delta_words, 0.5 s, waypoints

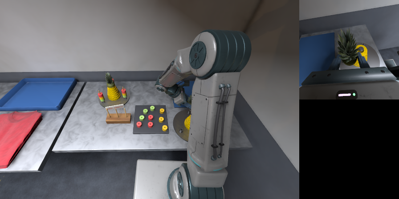R 240 543 455, 77 64 -6, -8 1 -100, 50. Base. Camera 714, 0 75 67, 100 0 0

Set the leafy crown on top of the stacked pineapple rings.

R right 36 up 8 near 51 cw 7 close 7 B500500500
